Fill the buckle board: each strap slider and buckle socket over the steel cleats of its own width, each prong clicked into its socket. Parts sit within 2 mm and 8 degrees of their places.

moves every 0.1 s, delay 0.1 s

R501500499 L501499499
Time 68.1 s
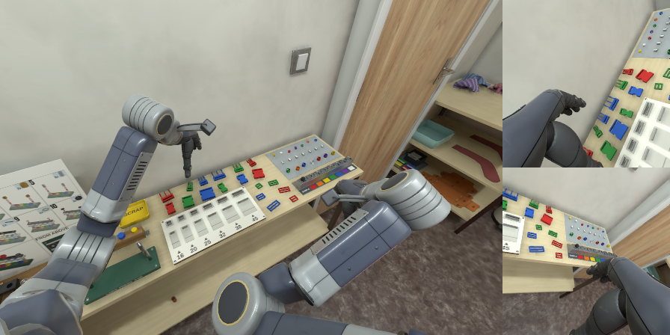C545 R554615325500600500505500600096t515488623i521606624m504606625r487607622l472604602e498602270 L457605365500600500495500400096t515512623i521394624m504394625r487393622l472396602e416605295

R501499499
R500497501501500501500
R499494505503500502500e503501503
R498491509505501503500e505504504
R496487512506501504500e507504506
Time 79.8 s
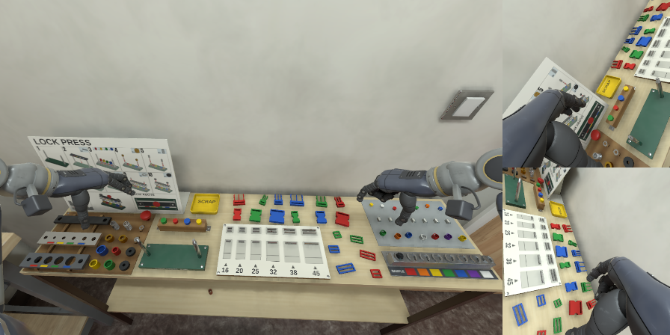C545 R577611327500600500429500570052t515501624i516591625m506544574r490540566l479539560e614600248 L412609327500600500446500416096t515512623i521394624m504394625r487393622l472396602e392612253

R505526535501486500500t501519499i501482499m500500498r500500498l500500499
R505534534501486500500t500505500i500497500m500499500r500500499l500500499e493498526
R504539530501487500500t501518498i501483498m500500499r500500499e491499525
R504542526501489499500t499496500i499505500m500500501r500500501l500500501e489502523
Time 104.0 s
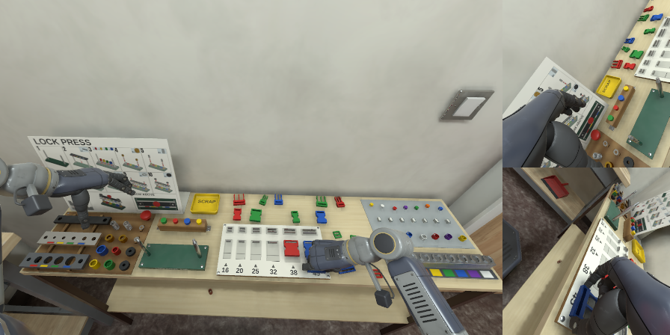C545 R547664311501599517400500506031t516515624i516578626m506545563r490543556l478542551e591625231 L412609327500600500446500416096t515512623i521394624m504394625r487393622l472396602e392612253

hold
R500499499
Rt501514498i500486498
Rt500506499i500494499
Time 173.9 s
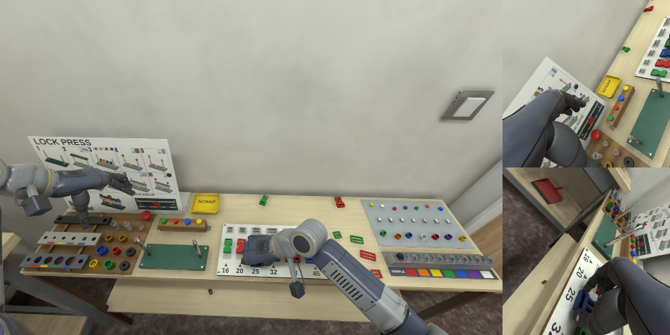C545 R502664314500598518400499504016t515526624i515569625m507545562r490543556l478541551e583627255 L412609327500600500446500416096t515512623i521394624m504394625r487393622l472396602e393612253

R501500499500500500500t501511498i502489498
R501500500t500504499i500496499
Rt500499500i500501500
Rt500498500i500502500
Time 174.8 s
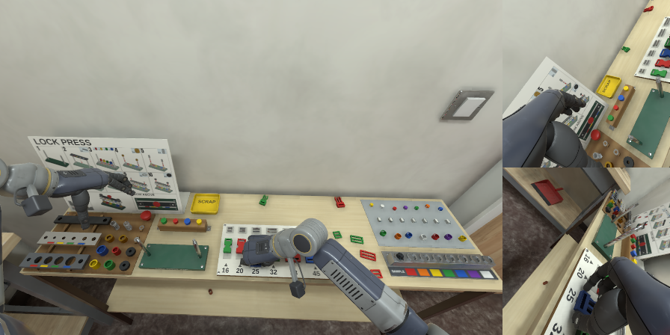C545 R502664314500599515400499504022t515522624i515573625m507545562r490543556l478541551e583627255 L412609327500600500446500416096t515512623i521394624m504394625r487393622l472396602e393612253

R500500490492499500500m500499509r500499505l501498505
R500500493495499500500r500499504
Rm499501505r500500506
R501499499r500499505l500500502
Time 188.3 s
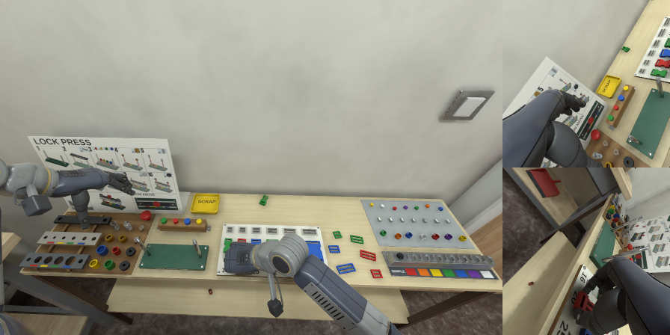C545 R490664312500595531400499503012t514528624i515565625m506545563r490543556l478542551e574631251 L412609327500600500446500416096t515512623i521394624m504394625r487393622l472396602e393612253

R501499507
hold
hold
hold
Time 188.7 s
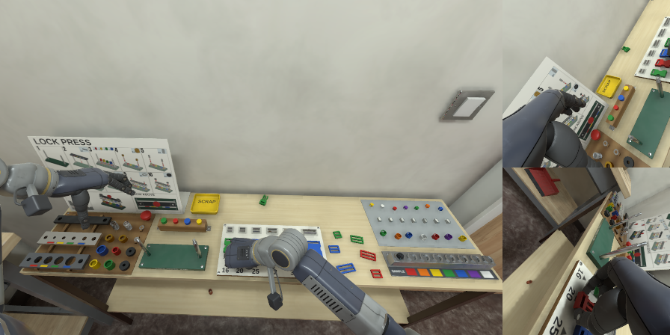C545 R491664315500595531400499503012t514528624i515565625m506545563r490543556l478542551e575631254 L412609327500600500446500416096t515512623i521394624m504394625r487393622l472396602e393612253

hold
R501500499
Rt501507498i501493498
R501500500t501500500i500499500
Rt500499500i500502500
Rt500498500i500503500
Rt500497500i500504500
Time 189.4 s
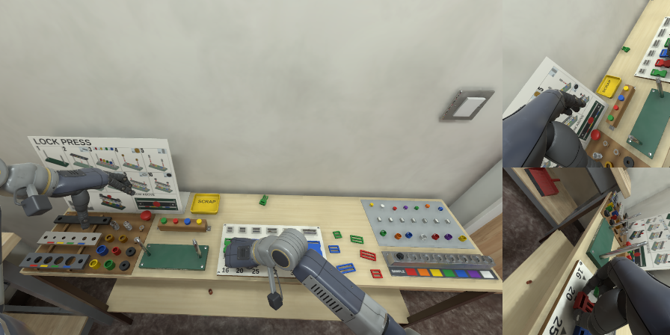C545 R491664315500595531400499503015t515526624i515567626m506545563r490543556l478542551e575631254 L412609327500600500446500416096t515512623i521394624m504394625r487393622l472396602e392612253

Rt500495500i500505500m500499503r500499502l500499501
R501499496498500500500m500499507r500496504l501498505
R501499492495500500500m500498507r500499505l500499503
R500499490493500500500t501500500m500500506r500499503l501498506
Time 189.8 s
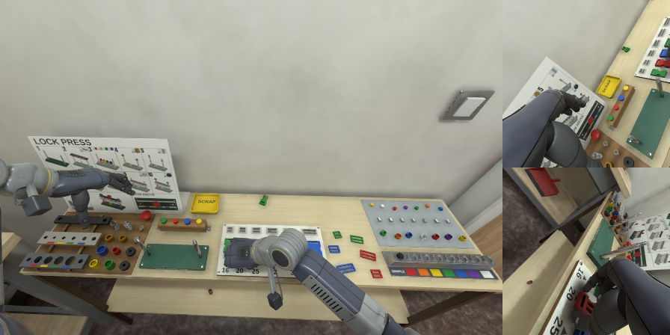C545 R491664314500596528400499503022t514521624i515572626m506544568r490541559l478540554e575631254 L412609327500600500446500416096t515512623i521394624m504394625r487393622l472396602e392612253

R500499490492500500500i500499500m500500505r500501504
R501499492493500500500m500500502
Rm500500502r500501503l500500502
Rr500500502
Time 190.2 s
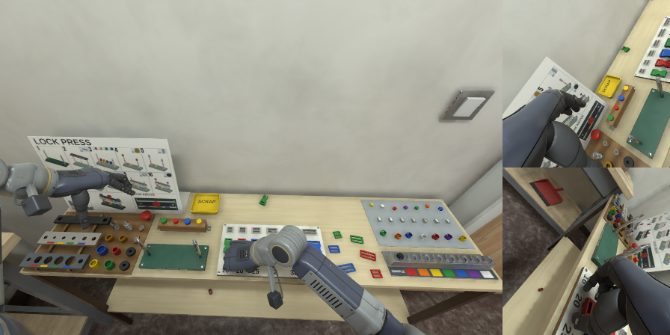C545 R490664310500598519400500503021t515522624i515572626m506543573r490541563l479539558e575630256 L412609327500600500446500416096t515512623i521394624m504394625r487393622l472396602e393612253

hold
Rr500499501
Rr500499501
hold
R500500499
Rr500500501
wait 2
R501500498498500500500t500505500i500494500
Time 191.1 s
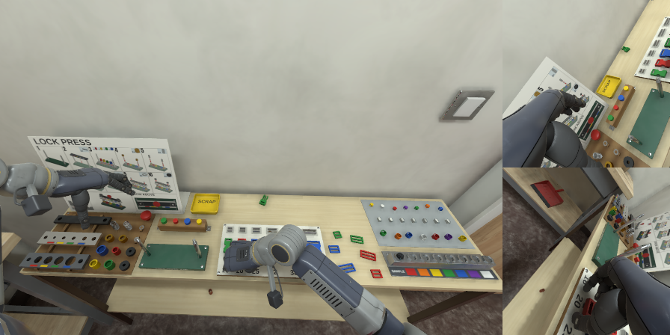C545 R490664310500598518400500503021t515522624i515572626m506543574r490540566l478539559e575630256 L412609327500600500446500416096t515512623i521394624m504394625r487393622l472396602e392612253

R501500499495500500500
R501500500494500500500i500494500
R501500501494501500500t500504500i501493500
R501500500494501500500i501493500
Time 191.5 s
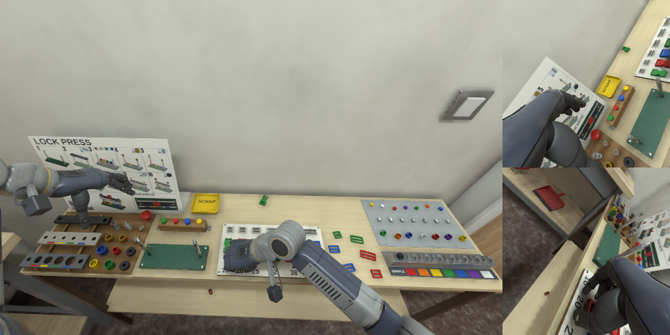C545 R490664310500600510400500504012t515527624i515565626m507543574r490540566l478539559e575629260 L412609327500600500446500416096t515512623i521394624m504394625r487393622l472396602e393612253

R502500500494500500500t500504500i501493499
R502500501494500500500t500504500i501493499
R501500501495500501500t499504500i500495500
Rt500504500
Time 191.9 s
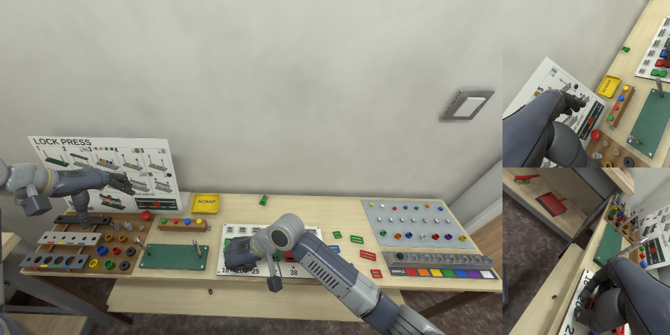C545 R490664310500600502400500504004t515531624i516558625m506543574r490540566l478539559e575628263 L412609327500600500446500416096t515512623i521394624m504394625r487393622l472396602e392612253

R501499501499500500500t500504500
R501499505t500504500
R501500510t500501500i500498500
R501500512t500504499i501494498m500500499r500500499
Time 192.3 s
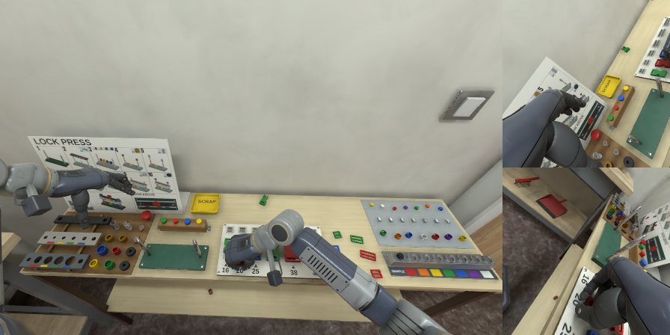C545 R490664312500600500400500504000t515536624i516556626m506543574r490540566l478539559e575627265 L412609327500600500446500416096t515512623i521394624m504394625r487393622l472396602e393612253

R501499512t500502500i500500499m500500501r500499500
R501499511i500502500r500499500
R502499510r500500501
R502499510
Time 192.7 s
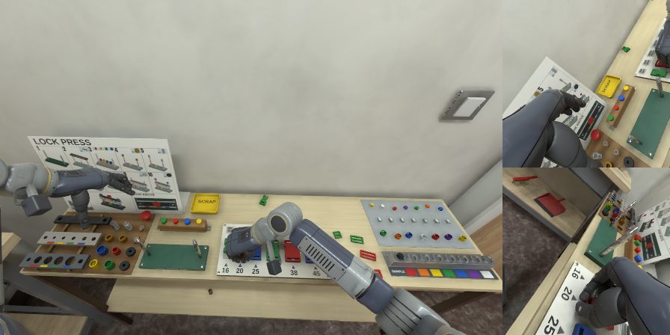C545 R491664317500600499400500504000t517538624i516555625m506543574r490540566l478539559e575625270 L412609327500600500446500416096t515512623i521394624m504394625r487393622l472396602e392612253

R502499512t498503499i500498499m500500499r500501500
R503500513t497508498i500493498m500500497r500500497l501500498
Rt497511497i501491497
R504499512m500500497r500500497l501501497
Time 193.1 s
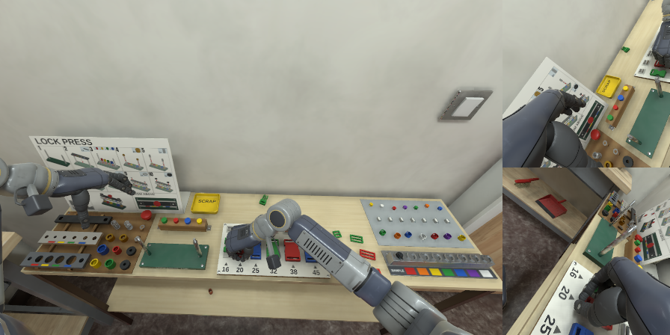C545 R490664319500600498400500502000t519540624i517553625m506543573r490540565l479539558e574624274 L412609327500600500446500416096t515512623i521394624m504394625r487393622l472396602e393612254

Rt497507498i500495498m500500497r500500497
R504499507t496504498i499497498m500500497r500500497l500500498
R503499502t496502499i499498499m500500497r500500497l500500498
R503499498t496501499i499499499m500500497r500501498
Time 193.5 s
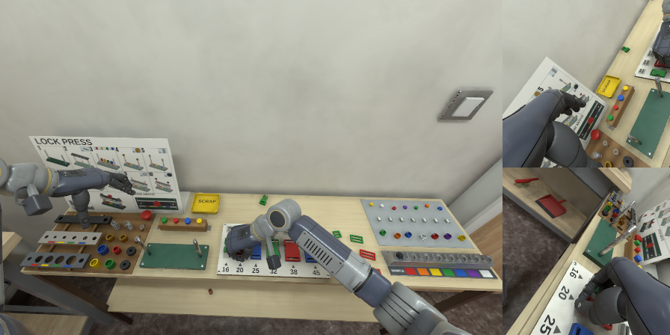C545 R490664319500600499400500503000t519541624i517553624m507543569r490540561l479540555e574624273 L412609327500600500446500416096t515512623i521394624m504394625r487393622l472396602e393612254

R502499495i500499500m500500499
R501499490i500499500m500500501r500501500l500500501
R501498488t498503499i500496499e503502493
R501498491t499497501i500502501m500500506r500499506l500499505
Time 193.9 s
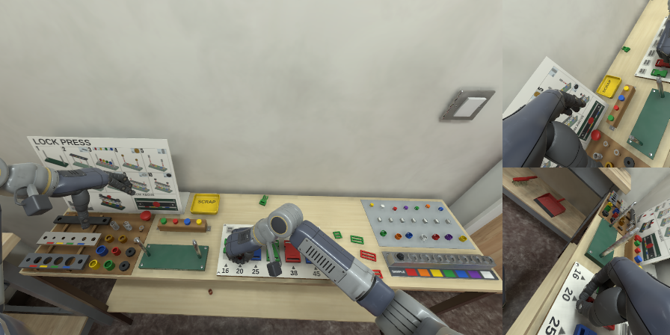C545 R490664315500600500400500504000t516541624i517554625m507543568r490541560l479540555e574625268 L412609327500600500446500416096t515512623i521394624m504394625r487393622l472396602e392612253

R501499496
Rm500500505
Rt499499500
R500498499t499496500i499504500
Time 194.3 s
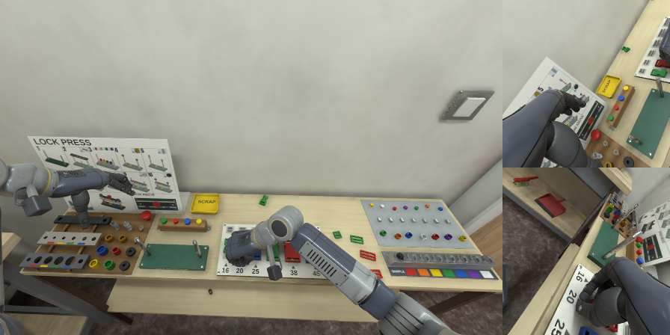C545 R491664314500600500400500504000t516538624i517555626m507543574r491540566l479539559e575626268 L412609327500600500446500416096t515512623i521394624m504394625r487393622l472396602e393612253

R501493499t499488500i498512500
R502487500t500486500i499514500
R504482510502502500500
R508481521504505500500
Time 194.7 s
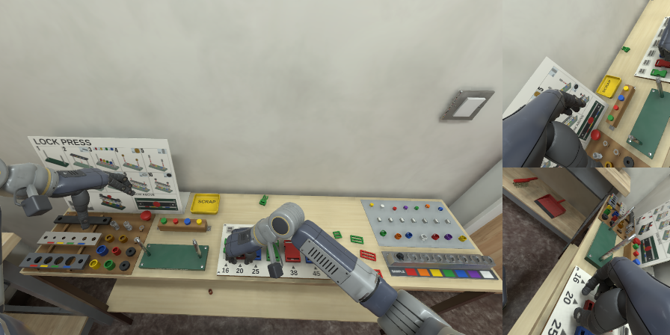C545 R491660315500600500400500504014t515526625i515567626m507543575r491540566l479539559e575625269 L412609327500600500446500416096t515512623i521394624m504394625r487393622l472396602e393612253

R513486534505507500500
R516491543507509499500
R517496548508510499500
R517498549508510499500e503489515
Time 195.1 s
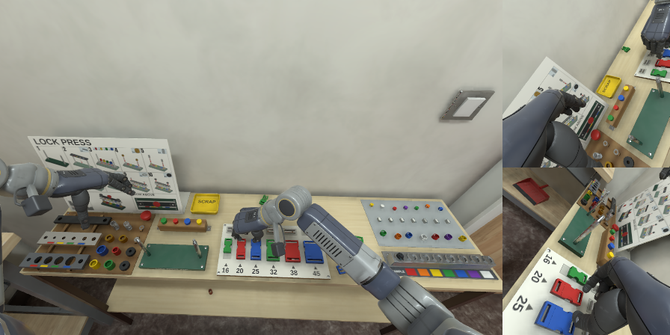C545 R496654332502600509401500516018t515523624i516570626m507543575r491540566l479539559e577622274 L412609327500600500446500416096t515512623i521394624m504394625r487393622l472396602e393612253

R517499548508510498500e502488516
R517500548508510498500e499489515
R516502548508510498500e497490515
R516504546508510498500
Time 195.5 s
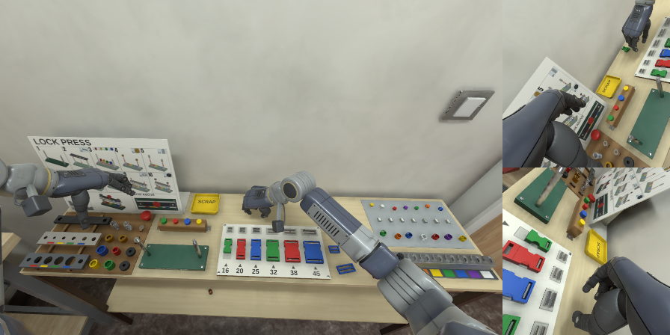C545 R504655354507598519405500531018t515523624i516570626m507543575r491540566l479539559e577617281 L412609327500600500446500416096t515512623i521394624m504394625r487393622l472396602e393612253

R513509538507508498500
R510512529505506498500
R507512519504504499500
R505510510503502499500
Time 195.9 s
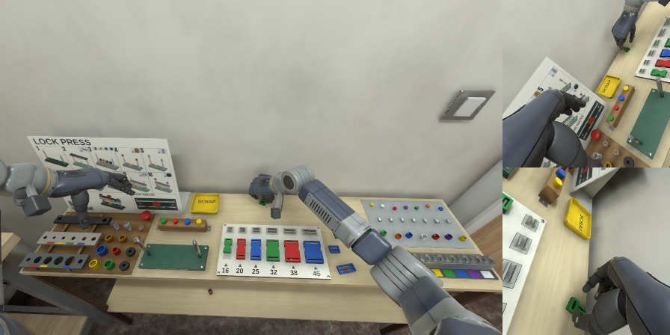C545 R509659370512596526409500541018t515523624i515570626m507543575r491540566l479539559e574613286 L412609326500600500446500416096t515512623i521394624m504394625r487393622l472396602e392612253

R503506503
hold
hold
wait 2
R501504499500501500500
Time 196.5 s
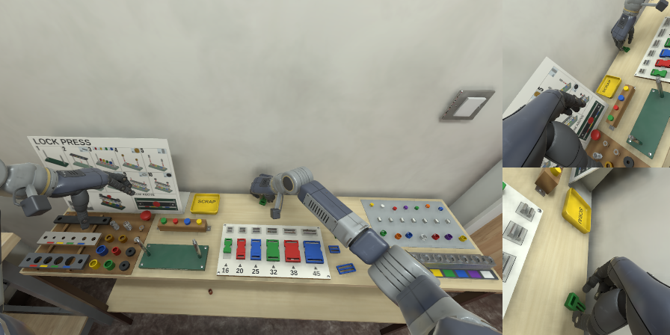C545 R510661372513595528409500542018t515523624i515570626m507543575r491540566l479539559e573613286 L412609326500600500446500416096t515512623i521394624m504394625r487393622l472396602e392612253

R500509499
R500510499
R501508499
R501507499
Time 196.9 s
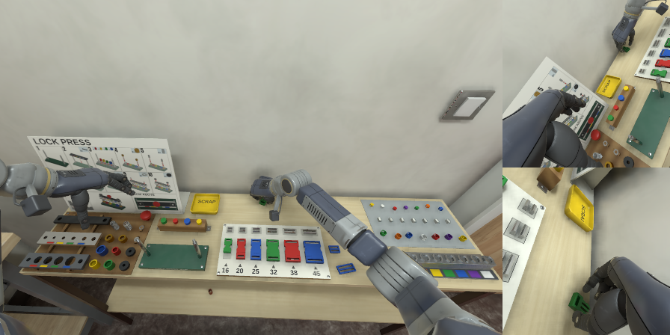C545 R510664372514595528410500543018t515523624i515570626m507543575r491540566l479539559e572614286 L412609326500600500446500416096t515512623i521394624m504394625r487393622l472396602e392612253

R500504499
R500501499
R501500499
hold
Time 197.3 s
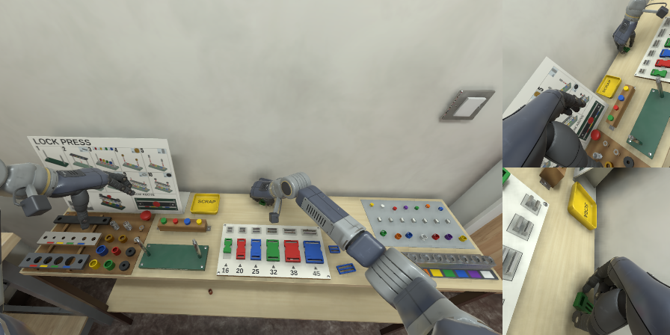C545 R510666372514595528410500543018t515523624i515570626m507543575r491540566l479539559e572615286 L412609326500600500446500416096t515512623i521394624m504394625r487393622l472396602e392612253

hold
Rt500506500i500494500
hold
Ri500493500
Rt500504500i500493500
Rt500502500i500495499
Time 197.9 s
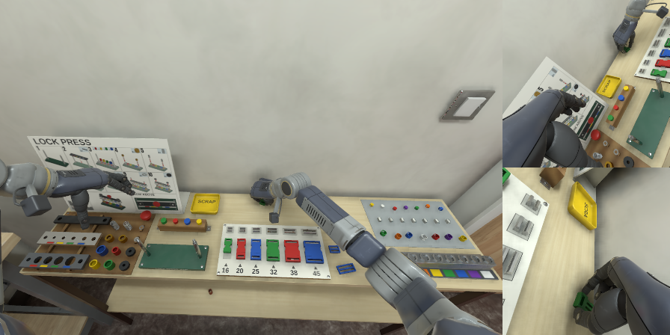C545 R510666372514595528410500543011t515528624i515565626m507543575r491540566l479539559e572615286 L412609326500600500446500416096t515512623i521394624m504394625r487393622l472396602e392612253

Rt500508498i501491497m500500498r500501498l500500499
Rt501514496i502487495m500500497r500500497l501500497
Rt501511497i502490497m500500497
R501497499t501506498i501495498m500500497r500500497l501501497
